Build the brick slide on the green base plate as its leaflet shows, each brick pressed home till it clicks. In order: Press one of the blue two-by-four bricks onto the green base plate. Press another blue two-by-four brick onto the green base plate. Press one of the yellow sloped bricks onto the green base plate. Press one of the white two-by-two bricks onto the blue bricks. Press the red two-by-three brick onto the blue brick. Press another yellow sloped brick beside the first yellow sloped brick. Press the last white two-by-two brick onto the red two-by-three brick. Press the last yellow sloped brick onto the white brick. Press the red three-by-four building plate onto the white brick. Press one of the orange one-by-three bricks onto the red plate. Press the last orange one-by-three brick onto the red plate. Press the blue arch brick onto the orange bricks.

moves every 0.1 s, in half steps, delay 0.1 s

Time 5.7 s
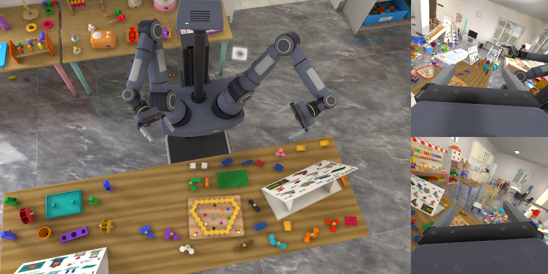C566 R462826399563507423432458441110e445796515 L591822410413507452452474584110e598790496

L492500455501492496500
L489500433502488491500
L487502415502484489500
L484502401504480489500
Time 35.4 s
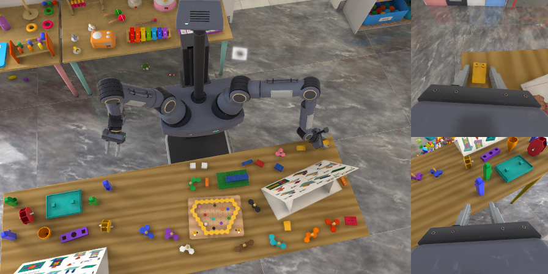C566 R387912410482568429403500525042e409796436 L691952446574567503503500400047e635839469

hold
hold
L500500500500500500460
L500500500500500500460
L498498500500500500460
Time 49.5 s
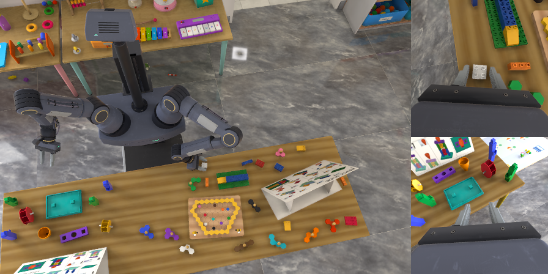C566 R305912395482568429403500525042e328796422 L511953409564577495492501400047e541869418

L500498502500500500460
L500498502500500500460
L500498502500500500460
hold
L500500502500500500466
hold
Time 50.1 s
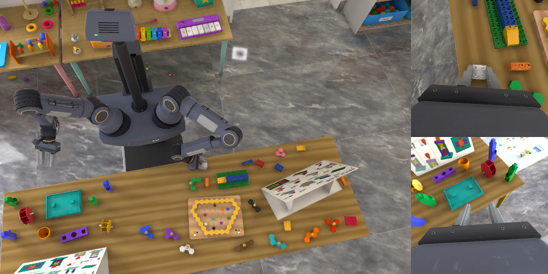C566 R305912395482568429403500525042e328796422 L511953409564577495492501400031e541869418

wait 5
L500478502
L504456499
L519440494498496500500
L540436485498492500500
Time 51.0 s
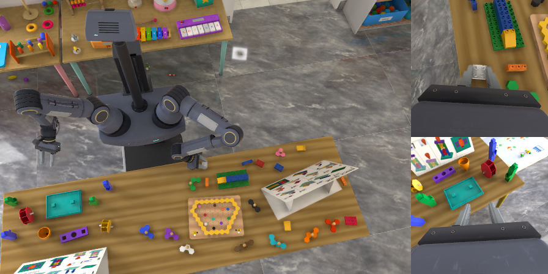C566 R305912395482568429403500525042e328796422 L512948409564577495492501400030e542865418

L567450472500488500500e529430557
L588468461500486500500e526438562
L595484460498486500500e518452553
L601492456498486500500e515464546
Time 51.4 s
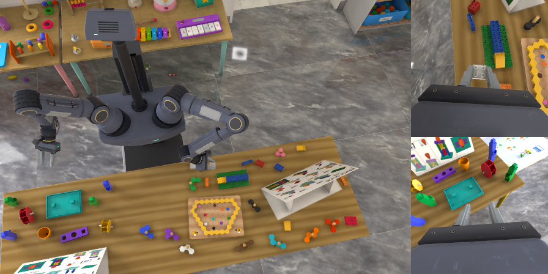C566 R305912395482568429403500525042e328796422 L525937403564577501500501400030e548850429

L601498456498486500500e510480535
L595502458498486498500e507494521
L573516469500490498500
L550530478500494500500
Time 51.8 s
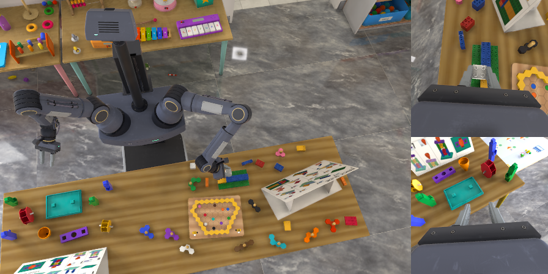C566 R305912395482568429403500525042e328796422 L547937394563577507511500401030e550845437

L522530491
L504522499
hold
L498502502
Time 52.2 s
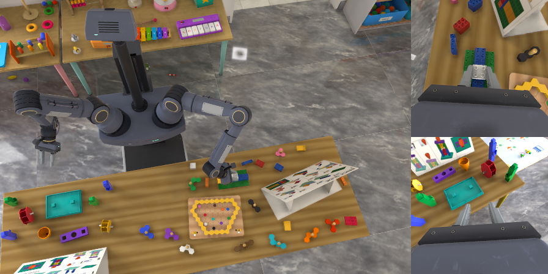C566 R305912395482568429403500525042e328796422 L554943390563577509514500401030e551849436

hold
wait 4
L500504500500498498500
L500510500
L500510500
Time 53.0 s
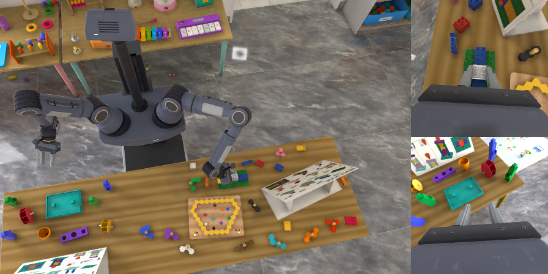C566 R305912395482568429403500525042e328796422 L554944390563577509514500401030e551850436

L500506500
L500502500
L500502502
hold
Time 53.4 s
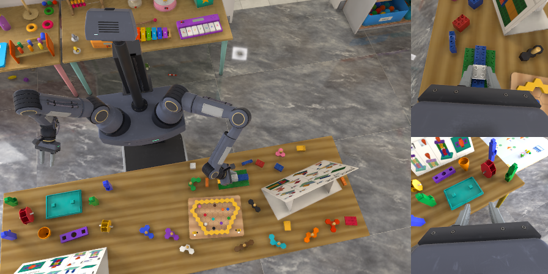C566 R305912395482568429403500525042e328796422 L554945390564576509515500401030e550851435

hold
L500504502
L498508502
L498512502
L498514502
L498516502499500504500
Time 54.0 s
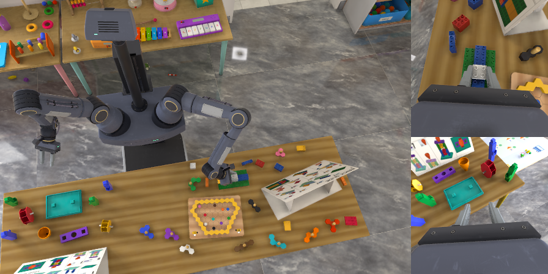C566 R305912396482568429403500525042e328796422 L554945390565576509515500401030e550852434

L498518502
hold
L498514502
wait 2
L498516502501500506500
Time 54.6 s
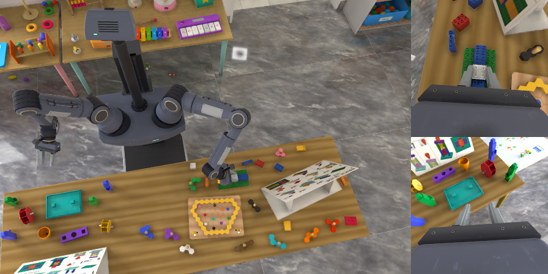C566 R305912396482568429403500525042e328796422 L554946390564576509515500401030e550852434

L498518502502500508500
L497518503
hold
L497518503499500506500
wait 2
L498510502498500502500
L500502502500498500512
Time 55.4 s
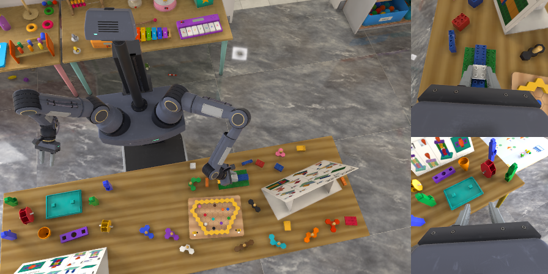C566 R305912396482568429403500525042e328796422 L554946390563577510515501401030e550852435

L500500502
hold
hold
hold
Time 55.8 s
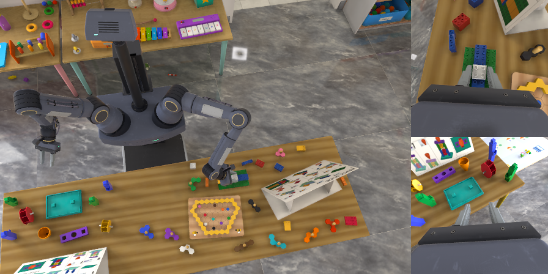C566 R305912395482568429403500525042e328796422 L554946390563577510515501401042e550852434

hold
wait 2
L500480500
L500460502500502498500
L510450510500508498500
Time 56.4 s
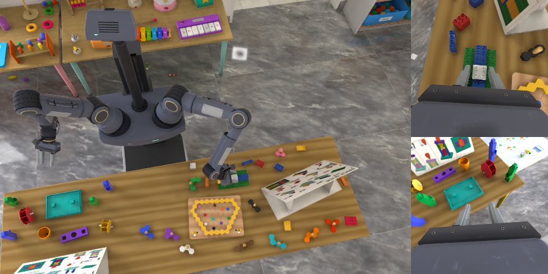C566 R305912395482568429403500525042e328796422 L554945390563577511516501401042e550851435

L527452518500514498506e508456545
L546470530499522496500
L560490540498530492500
L563504543500532492500
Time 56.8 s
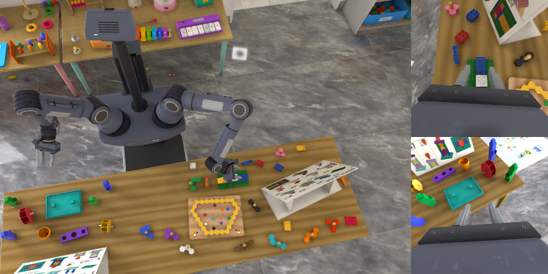C566 R305912395482568429403500525042e328796422 L559936394566575503505500400048e552841443

L561510541501532494500
L563514541499532494500
L563516543496532493500
L559516542496532493500
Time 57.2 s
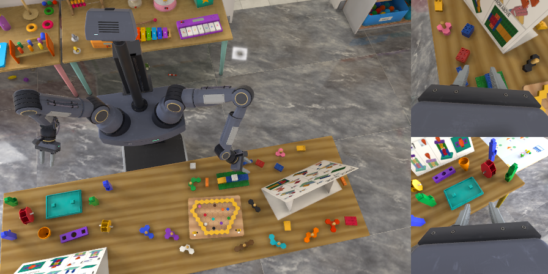C566 R305912395482568429403500525042e328796422 L574938403569572486480501402048e553836458

L556514540497532495500
L549512536497528495500
L537508528497522495500
L525506519499514496500
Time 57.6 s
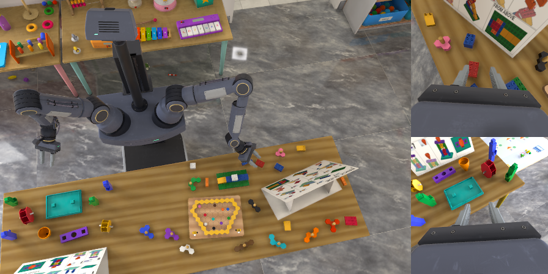C566 R305912396482568429403500525042e328796422 L586941411567568469458500409048e553836472

L515504511500508498500
hold
hold
hold
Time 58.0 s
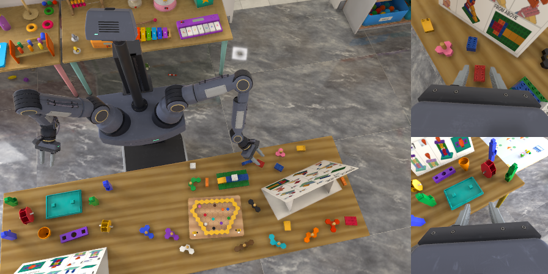C566 R305912396482568429403500525042e328796422 L590942414565567464451500413048e553837477

hold
hold
L500498498
hold
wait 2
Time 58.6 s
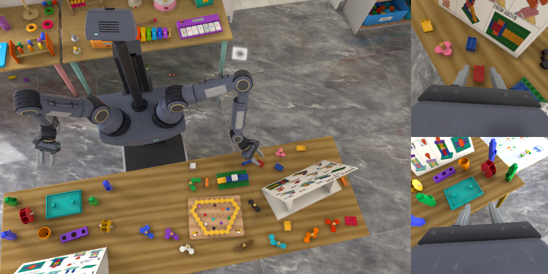C566 R305912396482568429403500525042e328796422 L590942414565567464451500413048e553837477

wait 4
L502516500
L505534497
L507542494500500502500
L507540496
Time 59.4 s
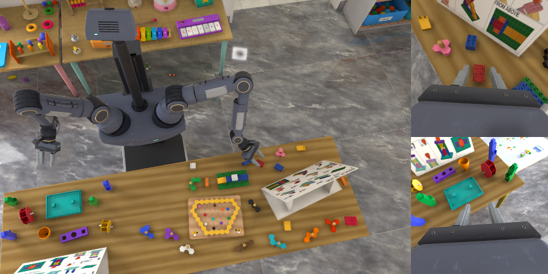C566 R305912396482568429403500525042e328796422 L590946413565567464451500413048e554841477

L506530499
L502520500
L500508498
hold
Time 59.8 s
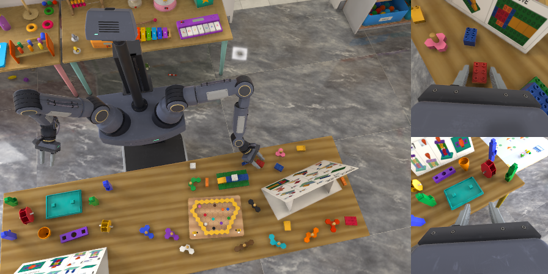C566 R305912396482568429403500525042e328796422 L592953413565567464451500413048e556848476

hold
L500498502500500500460
L500498502500500500460
L500498502500500500460
hold
L498498500500500500460
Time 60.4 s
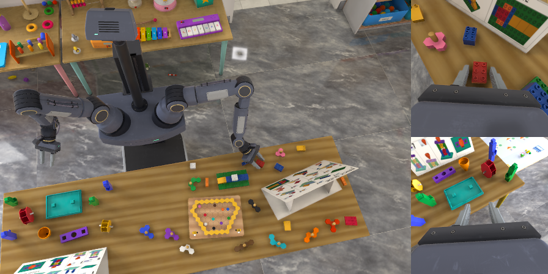C566 R305912396482568429403500525042e328796422 L592953412565567464451500413046e556848476

L498498500500500500468
hold
hold
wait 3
L500480500
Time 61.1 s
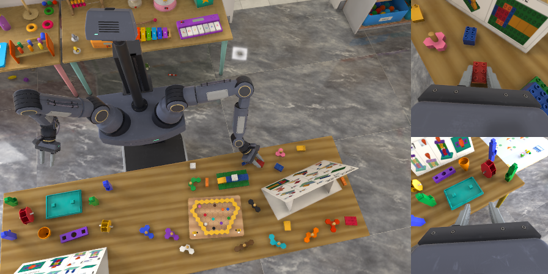C566 R305912396482568429403500525042e328796422 L592953412565567464451500413031e556848475

L498458500
L489442496500492500500
L479436488500484500500
L462442476500474500500
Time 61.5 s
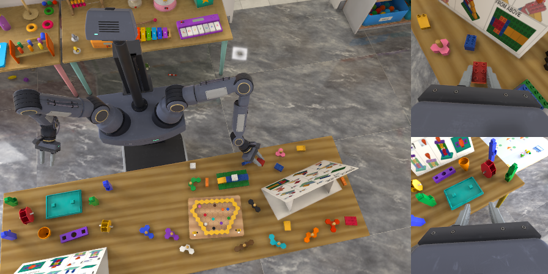C566 R305912396482568429403500525042e328796422 L590944411566567466455500411031e554841475

L447458467500468498500
L436470461502466498500
L431478460502466500500
L431482460500466500500
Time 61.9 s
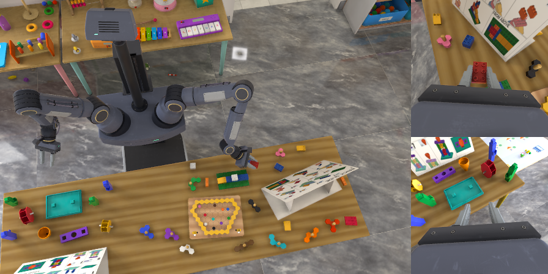C566 R305912395482568429403500525042e328796422 L578935404572567483477500403031e553835462

L429486459500466500500
L431490460500466500500
L432494462500466500500
L446510471500474500500
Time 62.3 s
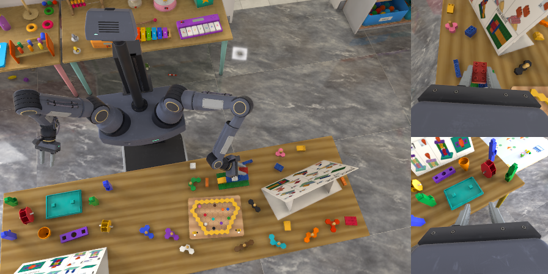C566 R305912395482568429403500525042e328796422 L563933395574567502503500400031e552840444

L463524480500484500500
L482526492500492500500
L496520499e500526492
hold
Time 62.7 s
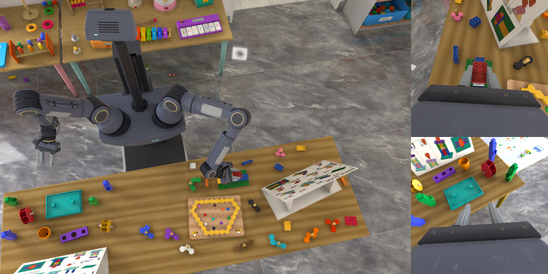C566 R305912395482568429403500525042e328796422 L556937391574567511514500401031e549848433

L502502502
hold
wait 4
L501500504
hold
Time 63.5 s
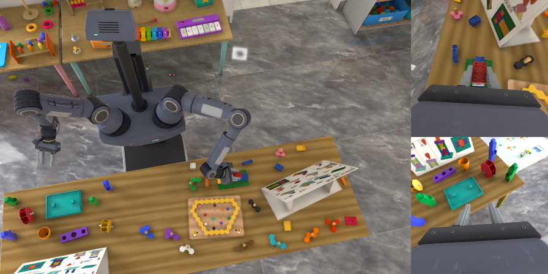C566 R305912395482568429403500525042e328796422 L556938391574567511514500401031e550850434

hold
hold
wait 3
L519502504
L538508504500498500500
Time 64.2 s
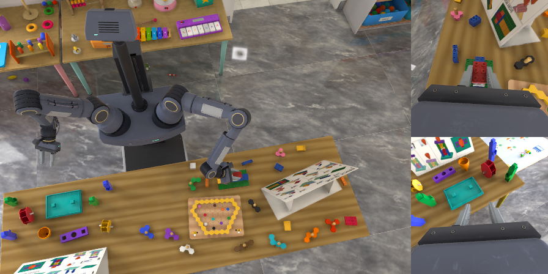C566 R305912395482568429403500525042e328796422 L557938391574567510514500401031e550850434

L536512504
L526514504
L513516503498500500500
L502518502
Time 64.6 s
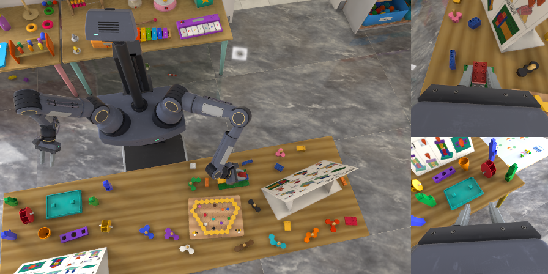C566 R305912395482568429403500525042e328796422 L564941392573567511515500401031e551851436

L498518500
L498514500
L498510502
L498506502
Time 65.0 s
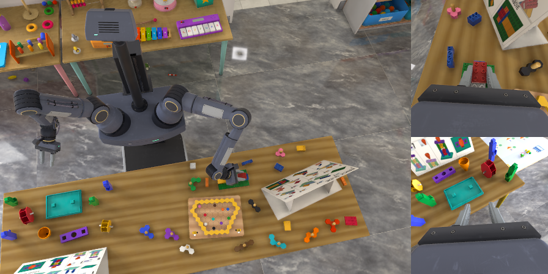C566 R305912395482568429403500525042e328796422 L564945392573567511515500401031e551854435

L498504500
L500502500
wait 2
L500504502
L498508502500500502500
L498510502
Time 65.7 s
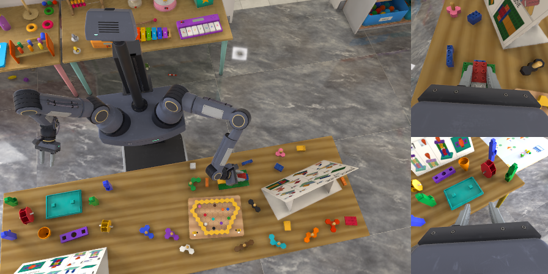C566 R305912395482568429403500525042e328796422 L564946392573567511515500401031e551855435

L498514502
L498516502
L498518502499500504500
L498522502
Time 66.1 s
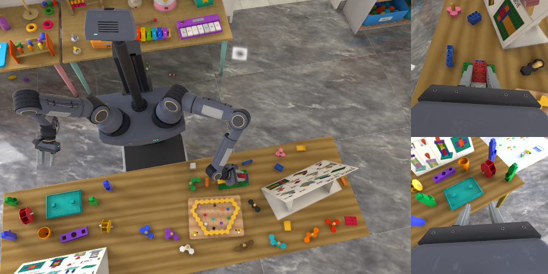C566 R305912396482568429403500525042e328796422 L564946392574566511515500401031e551855435

L498522502
hold
hold
L498508502
L498500502500500500511
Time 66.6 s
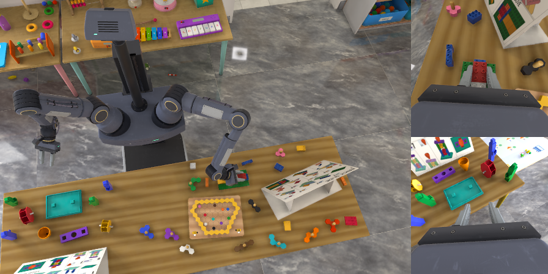C566 R305912396482568429403500525042e328796422 L564947392574567511515500401031e551856435

L498498502
hold
hold
hold
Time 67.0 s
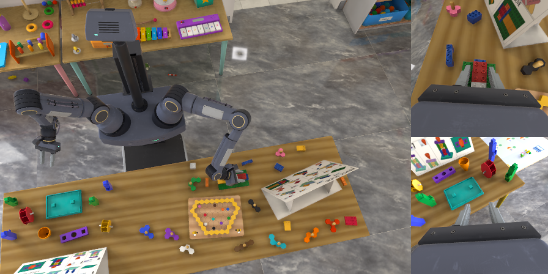C566 R305912395482568429403500525042e328796422 L564947392574567511515500401042e551855435

hold
L500478502
L505456503
L523444511e508456533
L545446525500502500506
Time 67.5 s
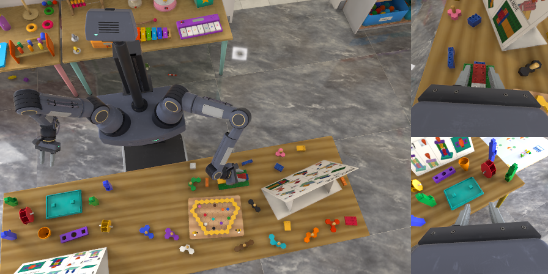C566 R305912395482568429403500525042e328796422 L564942392574567511515500401042e551851436

L571466539500506500500
L589488547500506502500
L598502551498506502500
L596506550498508500500
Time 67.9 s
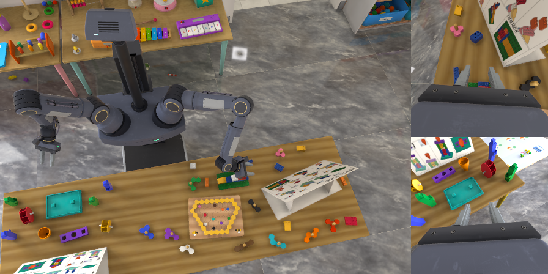C566 R305912395482568429403500525042e328796422 L579935399573567509512500401042e553842448

L596508554500508500500
L596508552500506500500e506498552
L596508550500506500500e505504548
L594508550500508500500e504506542
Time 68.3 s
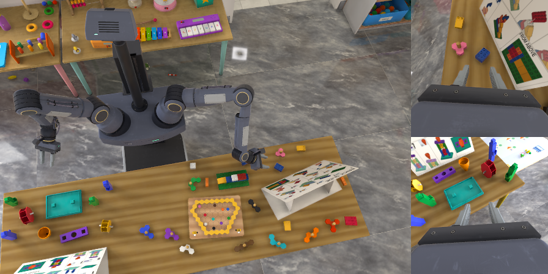C566 R305912395482568429403500525042e328796422 L600937410573568505507500400048e554840460

L593508548498508502500
L596508550498506502500
L594508550500506500500
L591508549500506500500
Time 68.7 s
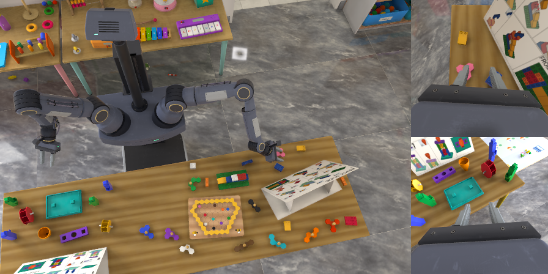C566 R305912396482568429403500525042e328796422 L622939421572569501502500400048e555842468

L594508552500506500500
L591506549498508500500
L577506540
L561504531500504500500
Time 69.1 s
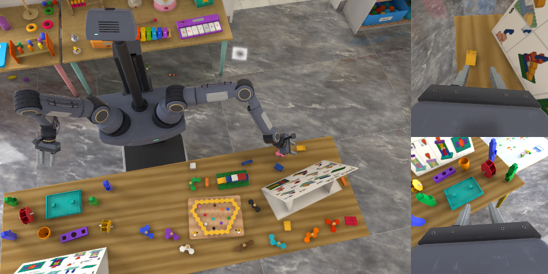C566 R305912396482568429403500525042e328796422 L643941432572569497497500400048e556848471

L539502520
L522500514500502500500
L510500506
hold
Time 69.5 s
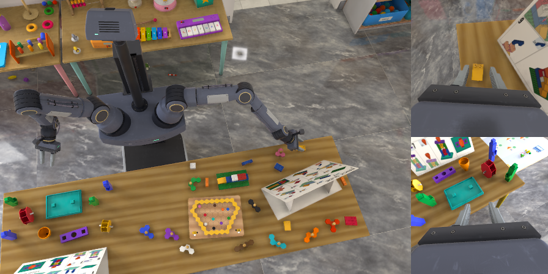C566 R305912396482568429403500525042e328796422 L652943437572570496494500400048e557853470

hold
hold
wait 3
L496498501
hold
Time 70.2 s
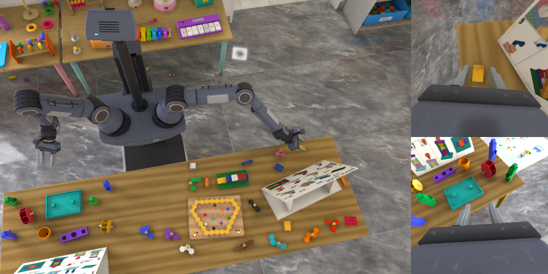C566 R305912396482568429403500525042e328796422 L653943437572570496494500400048e557854470

hold
hold
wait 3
L502514502
L507532503
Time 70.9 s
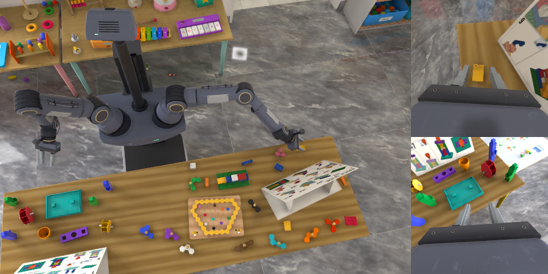C566 R305912396482568429403500525042e328796422 L653943437572570496494500400048e557853470

L508540500
L508538500502500500500
L506528501
L502518502
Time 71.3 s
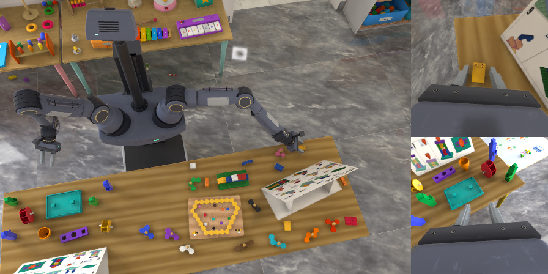C566 R305912396482568429403500525042e328796422 L655951437572570496494500400048e557862468

hold
L500500502
hold
L498498500500500500460
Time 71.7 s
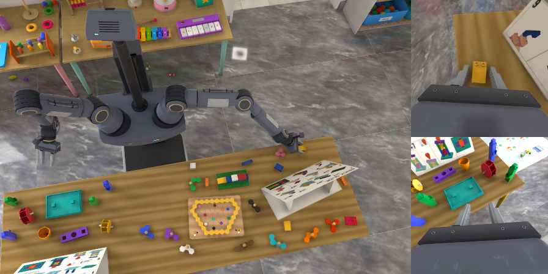C566 R305912396482568429403500525042e328796422 L655954438572570496494501400048e557865467

L498498500500500500460
L498498500500500500460
hold
L498498500500500500460
L498498500500500500469
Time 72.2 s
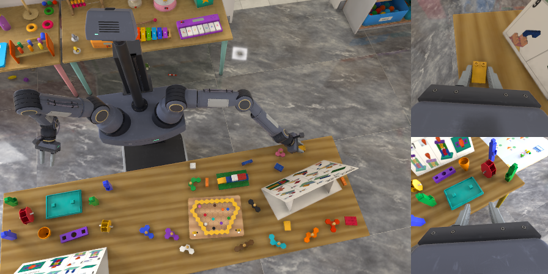C566 R305912396482568429403500525042e328796422 L655954437572570496494501400031e557865467

hold
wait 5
L498476502
L496452501
L480436492
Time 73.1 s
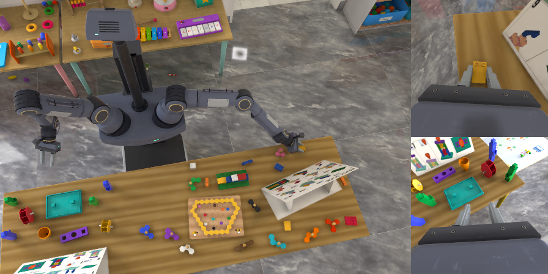C566 R305912395482568429403500525042e328796422 L655952437572570496494501400031e557863467

L455436484498498500500
L428446473500496500500e490418510
L408466464500494500500e488434511
L400480457500494500500
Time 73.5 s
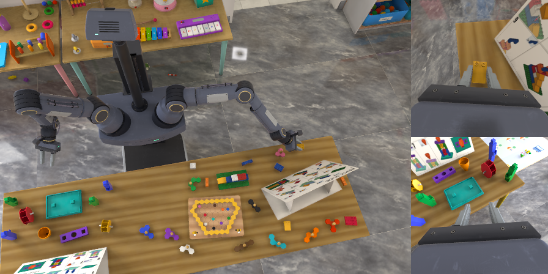C566 R305912396482568429403500525042e328796422 L646939434572570497495500400031e556847470

L396488456500494500500
L394492457500494500500
L398494458500494500500
L396494456500494500500
